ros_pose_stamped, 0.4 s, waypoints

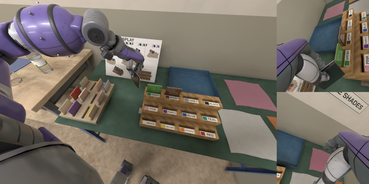R 502 -288 541, 0 0 -100, 100 0 0, 96, tips 15 -12 123, 21 106 124, 4 106 125, -13 107 122. L 422 202 255, 2 1 -100, -78 62 -1, 2, tips 15 -38 125, 20 -55 127, 4 -54 125, -13 -52 122. Base. Head 28 52. Camera 138 35 543, 54 29 -79, 47 -88 0
right_pose: {position: {x: 0.5018, y: -0.2877, z: 0.5415}, orientation: {x: 0.707, y: 0.707, z: 0.001, w: 0.000}}
right_gripper: {position: 0.0960}
right_thumb: {thumb_x: 0.0149, thumb_y: -0.0120, thumb_z: 0.1231}
right_index: {index_x: 0.0211, index_y: 0.1056, index_z: 0.1242}
right_middle: {middle_x: 0.0039, middle_y: 0.1063, middle_z: 0.1253}
right_ring: {ring_x: -0.0126, ring_y: 0.1067, ring_z: 0.1216}
left_pose: {position: {x: 0.4222, y: 0.2023, z: 0.2555}, orientation: {x: -0.435, y: 0.900, z: 0.000, w: 0.009}}
left_gripper: {position: 0.0023}
left_thumb: {thumb_x: 0.0154, thumb_y: -0.0376, thumb_z: 0.1253}
left_index: {index_x: 0.0200, index_y: -0.0554, index_z: 0.1270}
left_middle: {middle_x: 0.0042, middle_y: -0.0545, middle_z: 0.1252}
left_ring: {ring_x: -0.0125, ring_y: -0.0521, ring_z: 0.1219}
base: {forward: 0.0000, left: 0.0000, turn_left: 0.000}
head: {pan: 0.488, tilt: 0.908}

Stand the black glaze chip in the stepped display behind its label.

right_pose: {position: {x: 0.5019, y: -0.2877, z: 0.5413}, orientation: {x: 0.707, y: 0.707, z: 0.001, w: 0.000}}
left_pose: {position: {x: 0.4812, y: 0.0622, z: 0.2779}, orientation: {x: -0.570, y: 0.821, z: -0.004, w: 0.008}}
left_gripper: {position: 0.0000}
left_thumb: {thumb_x: 0.0157, thumb_y: -0.0627, thumb_z: 0.1152}
left_index: {index_x: 0.0195, index_y: -0.0362, index_z: 0.1194}
left_middle: {middle_x: 0.0046, middle_y: -0.0505, middle_z: 0.1235}
left_ring: {ring_x: -0.0122, ring_y: -0.0482, ring_z: 0.1199}
base: {forward: 0.0001, left: 0.0000, turn_left: 0.000}
head: {pan: 0.485, tilt: 0.908}
